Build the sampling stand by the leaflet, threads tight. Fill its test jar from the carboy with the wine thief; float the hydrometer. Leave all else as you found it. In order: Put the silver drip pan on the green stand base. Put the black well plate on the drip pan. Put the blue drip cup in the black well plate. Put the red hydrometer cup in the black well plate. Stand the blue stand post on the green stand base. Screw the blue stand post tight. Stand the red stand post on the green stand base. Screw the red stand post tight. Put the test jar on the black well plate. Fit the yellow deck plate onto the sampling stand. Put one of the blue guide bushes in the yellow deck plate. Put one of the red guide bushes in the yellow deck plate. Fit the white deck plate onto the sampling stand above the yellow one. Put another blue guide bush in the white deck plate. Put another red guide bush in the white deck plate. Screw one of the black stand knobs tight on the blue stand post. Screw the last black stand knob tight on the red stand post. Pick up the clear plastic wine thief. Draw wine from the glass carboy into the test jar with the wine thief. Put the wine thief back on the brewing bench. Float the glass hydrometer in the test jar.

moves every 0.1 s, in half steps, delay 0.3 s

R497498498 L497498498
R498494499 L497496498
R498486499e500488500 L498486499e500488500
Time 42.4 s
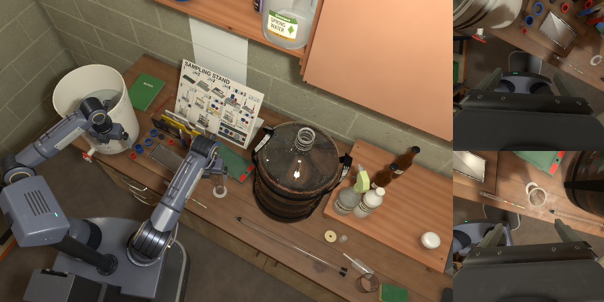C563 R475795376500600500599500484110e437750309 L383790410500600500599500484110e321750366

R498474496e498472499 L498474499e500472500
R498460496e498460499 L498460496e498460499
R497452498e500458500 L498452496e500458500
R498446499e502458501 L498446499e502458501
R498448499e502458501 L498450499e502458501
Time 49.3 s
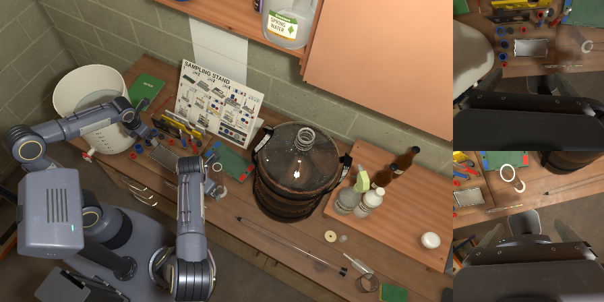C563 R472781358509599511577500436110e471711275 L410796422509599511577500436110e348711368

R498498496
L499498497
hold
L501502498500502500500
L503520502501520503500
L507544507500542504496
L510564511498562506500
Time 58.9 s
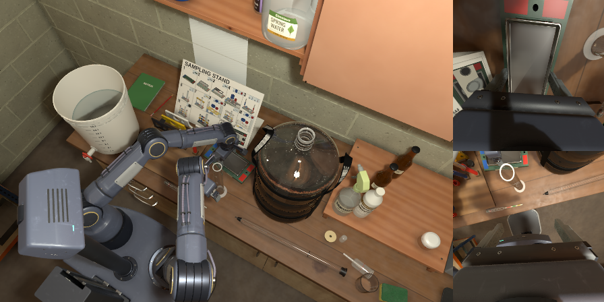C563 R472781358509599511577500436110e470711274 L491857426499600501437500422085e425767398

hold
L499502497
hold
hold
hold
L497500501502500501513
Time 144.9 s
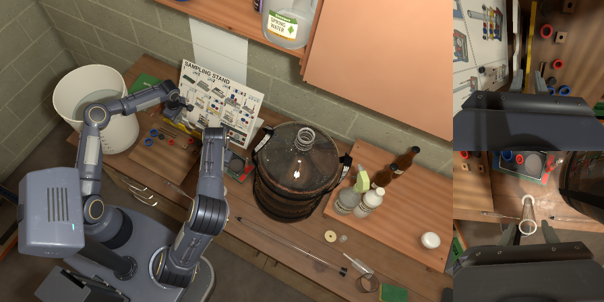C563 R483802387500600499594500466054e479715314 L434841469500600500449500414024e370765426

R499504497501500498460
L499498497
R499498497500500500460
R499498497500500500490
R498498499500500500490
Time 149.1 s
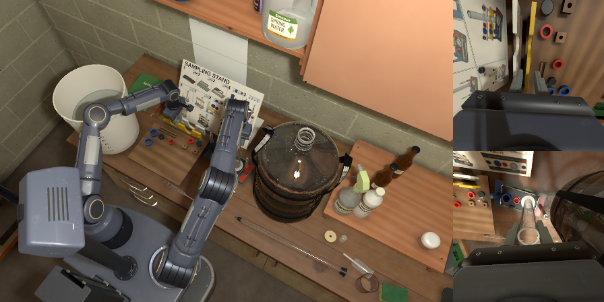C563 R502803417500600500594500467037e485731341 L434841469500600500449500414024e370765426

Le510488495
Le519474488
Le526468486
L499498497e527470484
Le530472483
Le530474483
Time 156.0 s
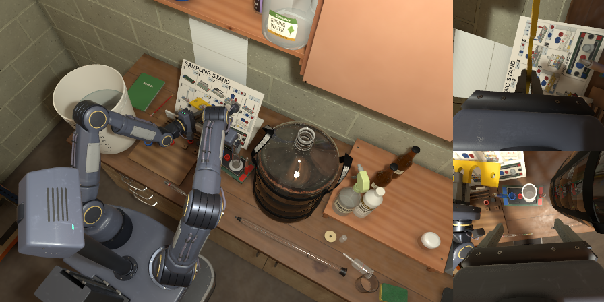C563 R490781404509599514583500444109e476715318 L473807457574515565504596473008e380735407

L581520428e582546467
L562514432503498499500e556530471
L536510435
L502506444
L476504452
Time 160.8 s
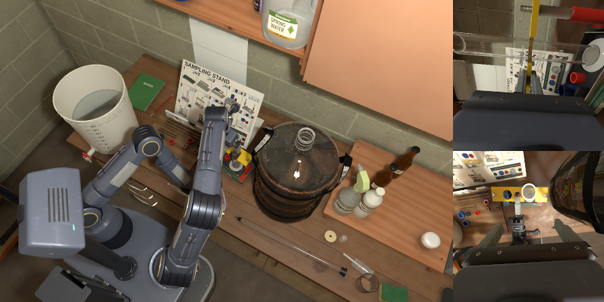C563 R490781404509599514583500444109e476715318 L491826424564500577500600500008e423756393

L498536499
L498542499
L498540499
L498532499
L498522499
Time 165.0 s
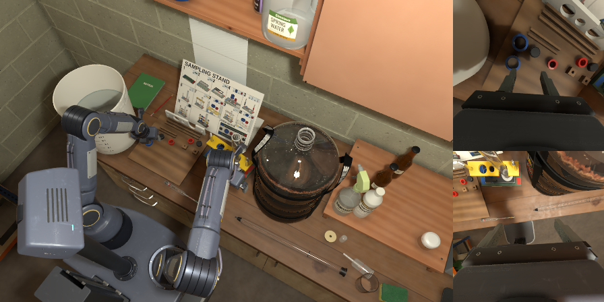C563 R495776363510598514582499443109e473711278 L404844447508597524600492498051e382723392

L493514503
L497510501500500500500
hold
hold
hold
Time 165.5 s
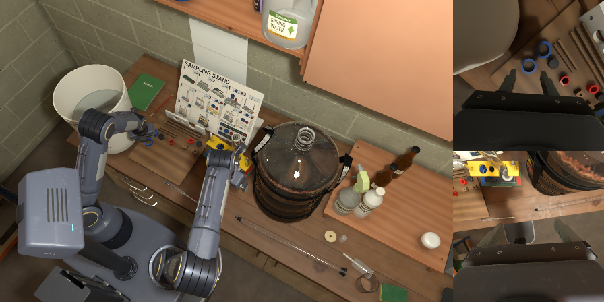C563 R495776363510598514582500443109e473711278 L397847449494598521597500525051e391725391

hold
L498500499
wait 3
L499510502
L497524505
L495536508
L496538510
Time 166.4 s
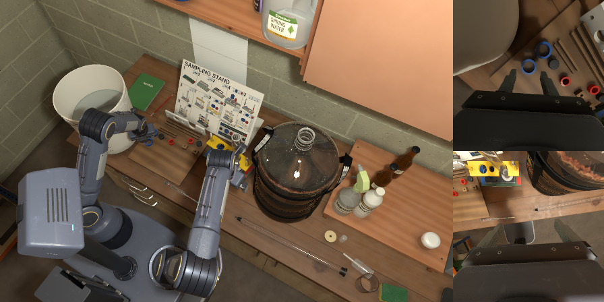C563 R495776363510598514582500443109e473711278 L397847449495598521597500525051e391726392

L497534508
L497526505500500500460
L499512502500500500460
L498502499502498501460
hold
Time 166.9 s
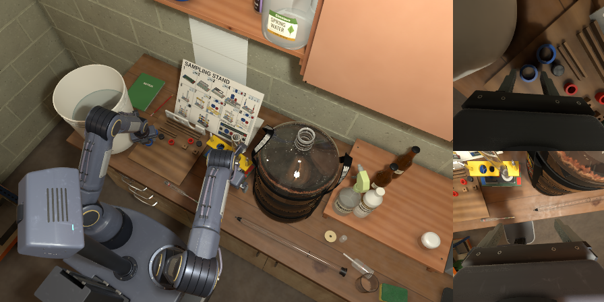C563 R495776363510598514582500443109e473711278 L396856451494598521597500525051e393732398

L498500499500500500460
hold
hold
hold
hold
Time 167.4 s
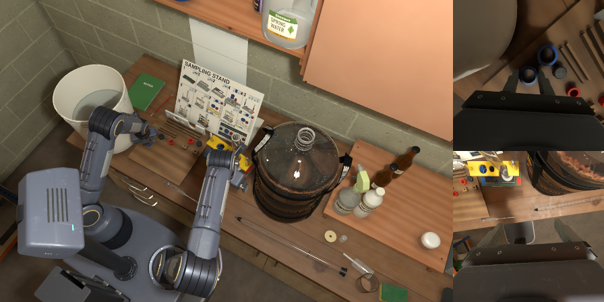C563 R495776363510598514582500443109e473711278 L396858452494597522597500525040e394733399

hold
L496472495500502500500
L494448487500506500500
L503454469500526500500
R498498496 L519472455500548500500
L559476459500560500500
L595472470500560500500
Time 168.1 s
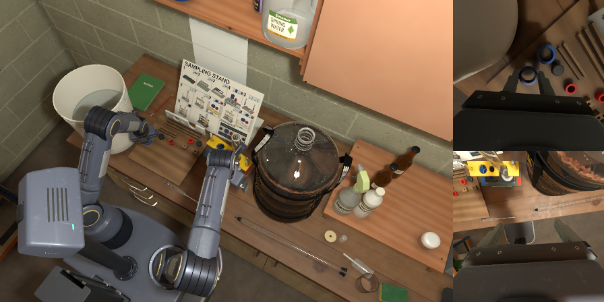C563 R495776363510598514582500443109e473711278 L395852451495597522597500523040e392729396

L608472476500558500500
L612472476500560500500
L611470473500560500500
L611470473499558497500
L613470474499560497500
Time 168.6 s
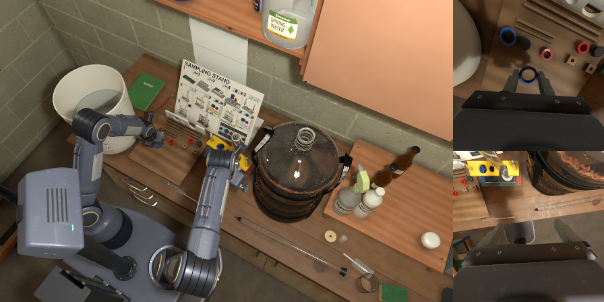C563 R495776363510598514582500443109e473711278 L414845441506597522596501471040e388723390

L610470475500560500500
L609470474500558500500
L610470472501560498500
L609472474499560497500
L606472475498558499500
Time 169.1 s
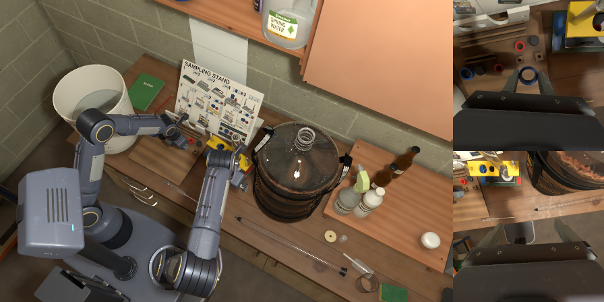C563 R495776363510598514582500443109e473711278 L445837434517597515565501424040e391725390

L605474484500558500500
L595478496501556498500
L565496513501542498500
L534514521501526498500
L514520516499514497500
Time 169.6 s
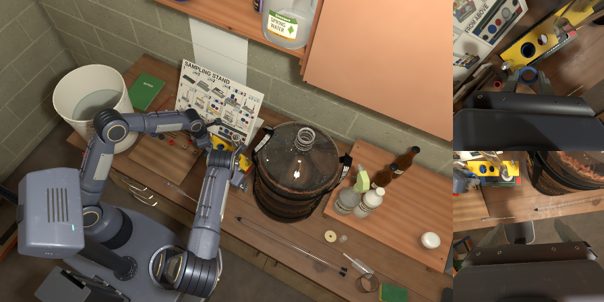C563 R495776363510598514582500443109e473711278 L475829428522598503514500401040e400734396

L503520507
L498514499
L497506498
hold
hold
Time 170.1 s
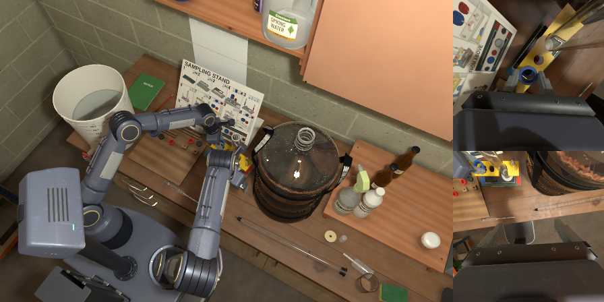C563 R495776363510598514582500443109e473711277 L485832431523597498490500400040e407744401

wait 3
L497502501
L497506501
L497508501
L498508499
L498510499
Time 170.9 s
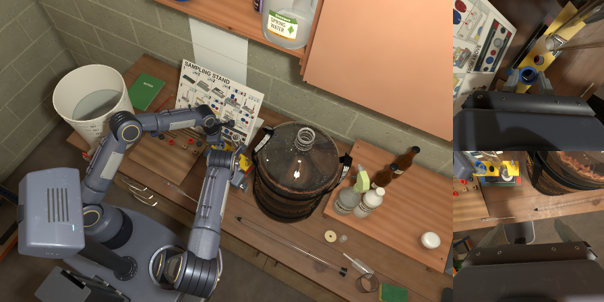C563 R495776362510598514582500443109e473711277 L485834431523597498491500400040e407745401

L498512499
L496510500
L498506499
L498502499
hold
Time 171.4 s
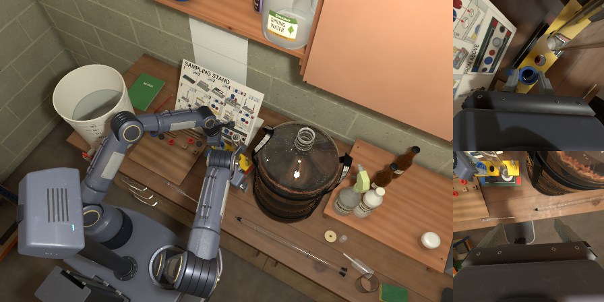C563 R495776362510598514582500443109e473711277 L485837432523597498491500400040e407746402

hold
L498498499
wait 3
L498498499500500500510
L498498499500500500509
hold
hold
L493482500
L483438501
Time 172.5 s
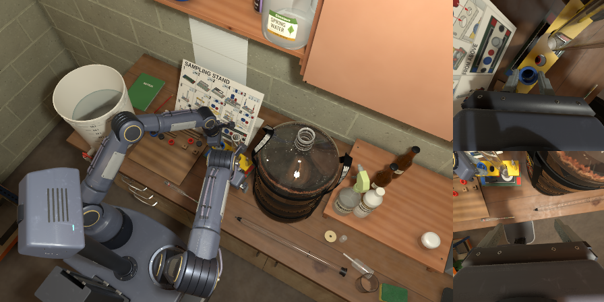C563 R495776363510598514582500443109e473711277 L485837432523597498491500400042e408746402

L474400500
L467390500
L457414504500498500500
L440464512501490498500
L422508519499482497497
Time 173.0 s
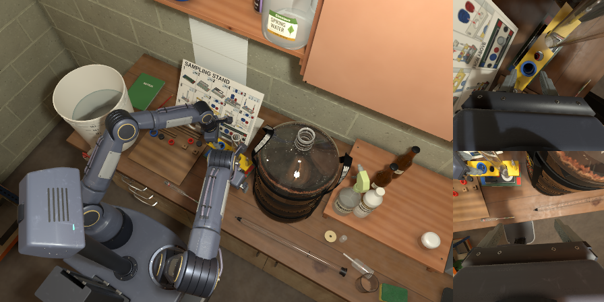C563 R495776363510598514582500443109e473711277 L482825432523597498491500400049e403740400

L408538522500480496500
L401550525502480494500
L399556526502478494500
L400556524502478494497
L402554523500478496500
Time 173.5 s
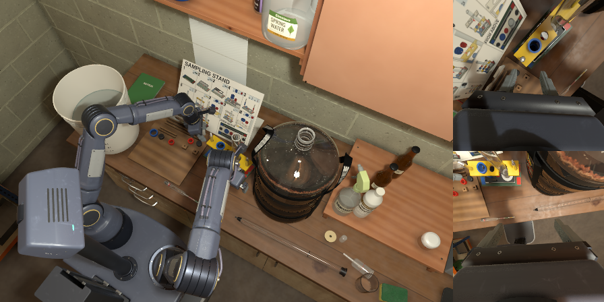C563 R495776363510598514582500443109e473711278 L465819436525597501502501400046e388730399

L401554525500478496500
L401554525502478494500
L408550522502480494497
L427540518500484496500
L452532512499488497500
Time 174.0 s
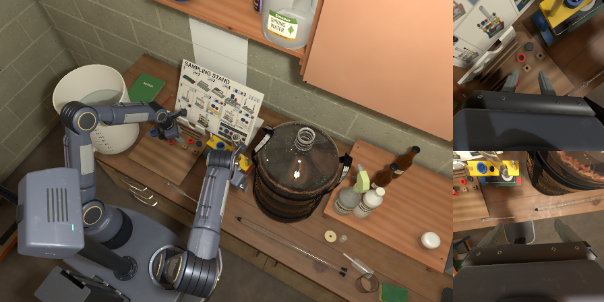C563 R495776363510598514582500443109e473711278 L437834443530595508523501403043e373728401

L480526506
L496518502
L502510501
hold
hold
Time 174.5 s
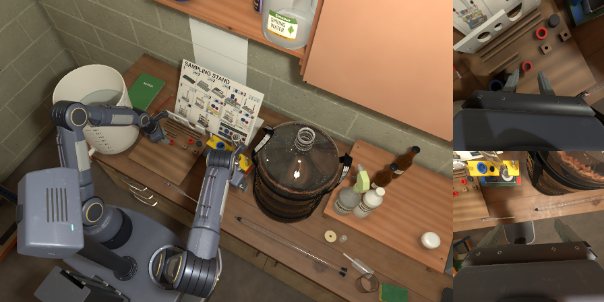C563 R495776363510598514582500443109e473711278 L421845448532594512535500406040e364731406

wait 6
L501500498
hold
hold
L499498497
hold
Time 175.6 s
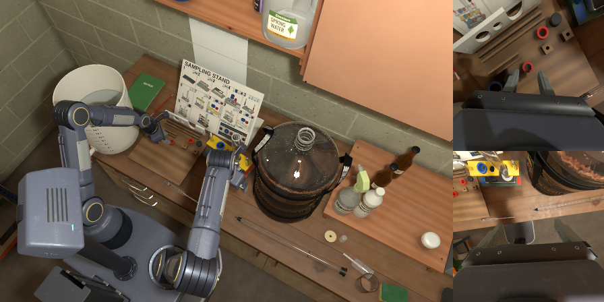C563 R495776363510598514582500443109e473711278 L421847448532594512535500406040e365732407

hold
L502508501
L508520503
L511532505
L513538506
L510534504
L509528501500500500460
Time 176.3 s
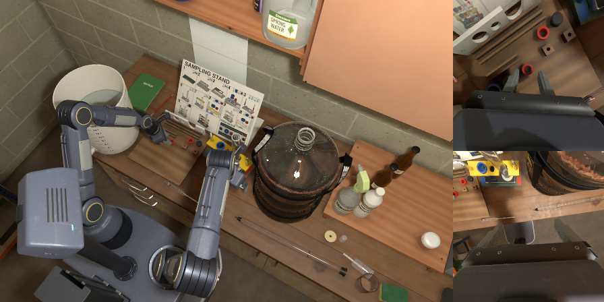C563 R495776363510598514582500443109e473711278 L423850449532594512535500406040e367734408

L504514500
hold
hold
hold
hold
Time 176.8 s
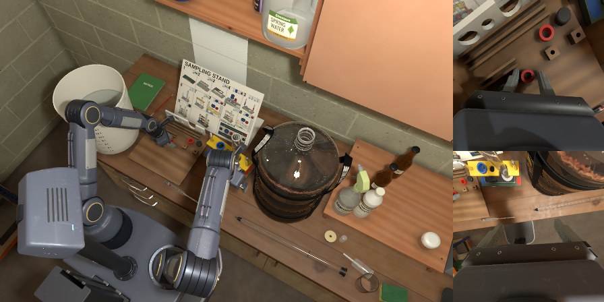C563 R495776363510598514582500443109e473711278 L425858450532594512535500406040e371739412

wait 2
L503470495
L510444488500502500500
L532442461500510500500
L557456436500518500500
L578464436500520500500
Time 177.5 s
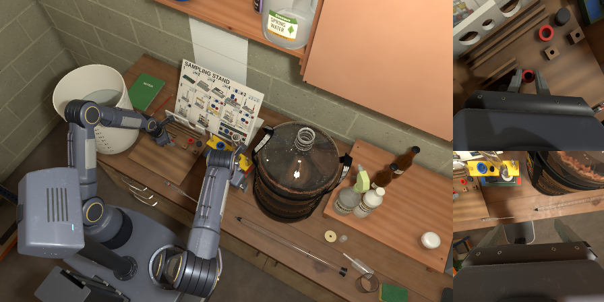C563 R495776363510598514582500443109e473711278 L425855450532594512535500406028e370738411

L590466448500522500500
L596466457500522500500
L598466460500522500500
L600464461500522500500
L600464461501520498500
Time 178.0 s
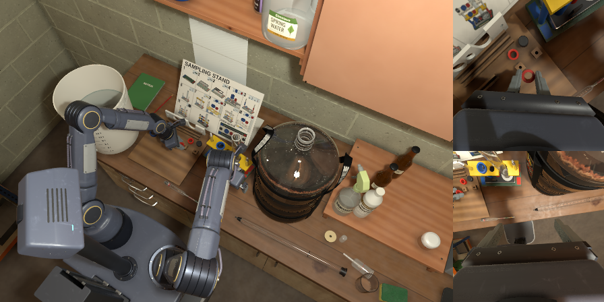C563 R495776363510598514582500443109e473711278 L442843436533594507520500402028e377731403

L599466468501520498500
L600468476498522499500
L604470485498522499500
L598476495501520498500
L574490499501514498500
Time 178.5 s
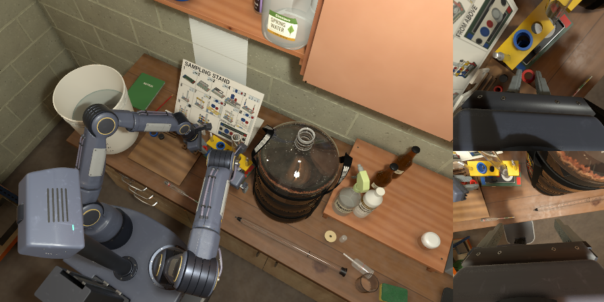C563 R495776363510598514582500443109e473711278 L470834426534594501500501400028e391733400

L545504500501508498500
L519514500501504498500
L504518500
L497514501
L497506501
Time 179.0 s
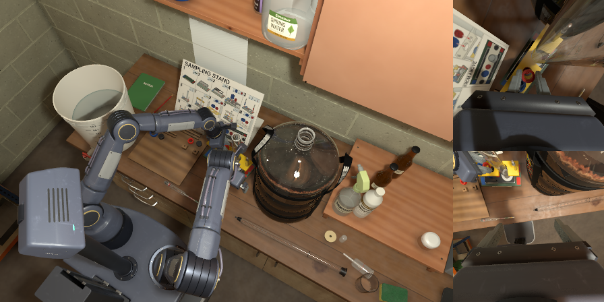C563 R495776363510598514582500443109e473711277 L493830425534594495485500401028e406743401

hold
hold
hold
L497498498
hold
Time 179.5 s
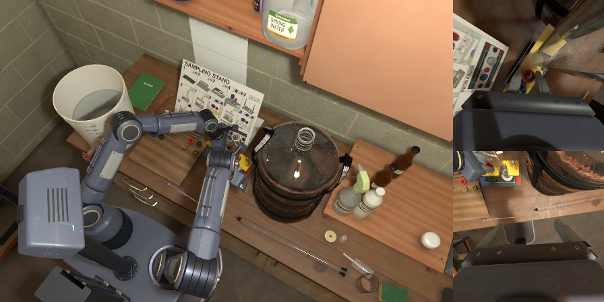C563 R495776363510598514582500443109e473711277 L493833425534594495484500401028e407745402

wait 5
L497498501
hold
hold
hold
L497506498
L496512500
L497516501
L498514499
L498512499
L498506499
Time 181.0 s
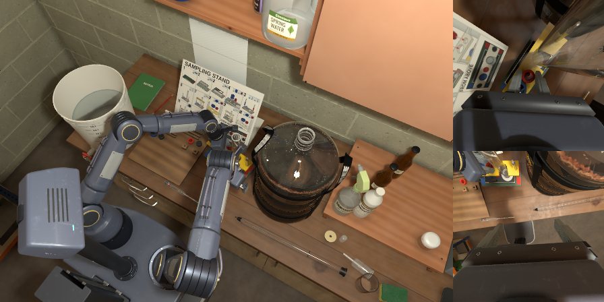C563 R495776362510598514582500443109e473711277 L493834425534594495484500401028e407746402

hold
L498502499
hold
hold
L498498499
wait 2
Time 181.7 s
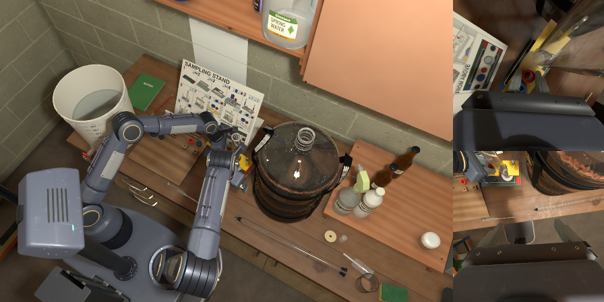C563 R495776362510598514582500443109e473711278 L493837425534594495484500401028e408747402

hold
L498498499500500500510
hold
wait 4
R497488498 L488486500
R493460496 L462452500501502503500
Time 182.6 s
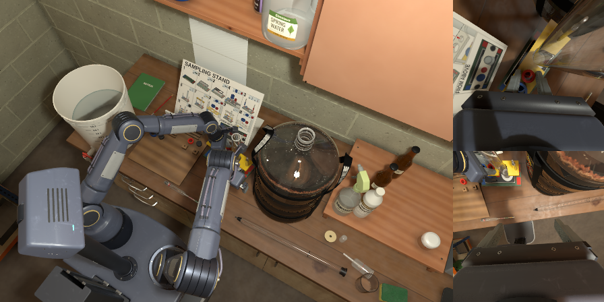C563 R495776363510598514582500443109e473711277 L493837425534594495484500401038e408747402

R490446505 L433432501501506506497
R485466538 L407440498502510508500
R485500573 L395464502501514513500
R487524599 L391480519503516514500
R489536604 L402496535503514514496
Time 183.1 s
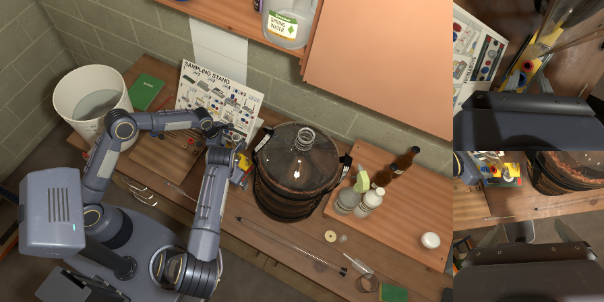C563 R494769363510598515582500443109e473711277 L486828425532595495482501402038e401740401

R488542608 L406512554503514514500
R488538601502498501500 L413526570503514514500
R490530579 L419532576503514514500
R494522558 L423532581506514513496
R496512536 L433530583506514513500
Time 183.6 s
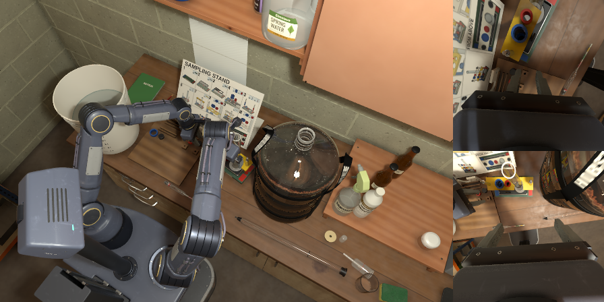C563 R492775388510599514582499443109e476711303 L459825433520598494469501405031e385732403

R496506521 L445530591506514513500
R497502508 L467526600506514513500
R499500502 L485522599507512511497
L496516578506510509500
L498514556504508505500
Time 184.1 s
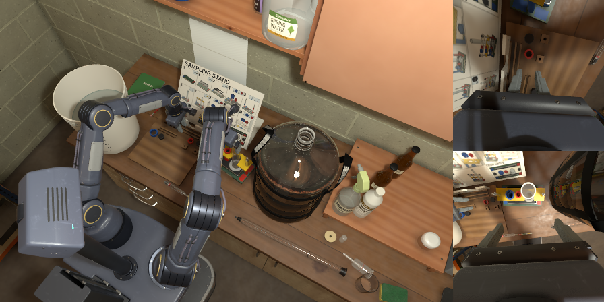C563 R490781403510599514583500444109e476715317 L440833456507600497456500410027e382741411

L499516528
L500516507502500501500
L500510500
hold
L499500497
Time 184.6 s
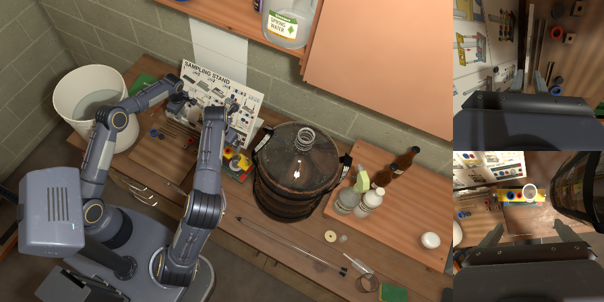C563 R490781404510598514583500444109e476715317 L438839475500600499449499414024e389756418

hold
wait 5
L500498496
hold
hold
hold
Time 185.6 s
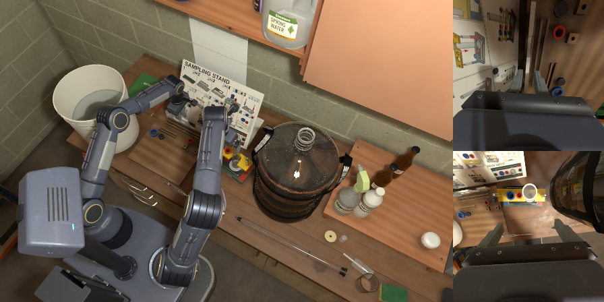C563 R490781404510598514583500444109e476715317 L438841476500600500449500414024e390757419

L501512498
L501526498
L500538500
L500540500
L499534497
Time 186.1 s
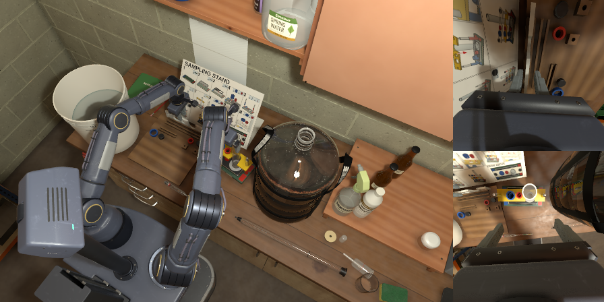C563 R490781404510598514583500444109e476715317 L438843475500600500449500414024e390758419

L499524497501500498476
L499514497
hold
hold
hold
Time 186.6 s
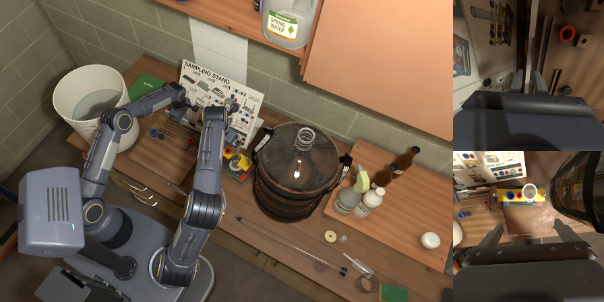C563 R490781404510598514583500444109e476715317 L438852475500600500449500414024e391762420

hold
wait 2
L499466497
L503432495503500499500
L513408487512502484500
L524398477524504470500
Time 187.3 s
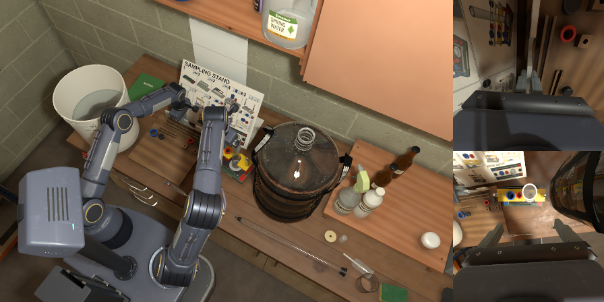C563 R490781404510598514583500444109e476715317 L438852476500600500449500414008e391763420

L530390472530504460500
L536392469533504455500
L538408474533504455500
R500500500 L541426481534504450500
L541450491534502446500
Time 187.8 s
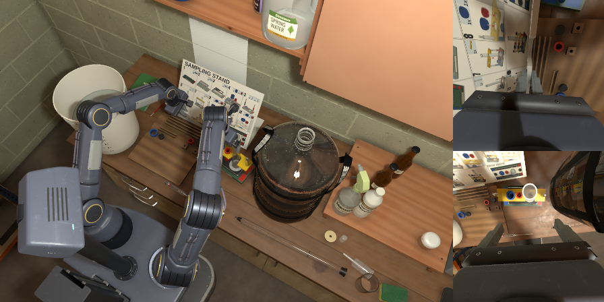C563 R490781404510598514583500444109e476715317 L444825471524595518451528418008e379741412

L545466496537502441500
L548482495538502439500
L555492488538500439500
L559500474542496460500e571522514
L565504461548488481500e616512493
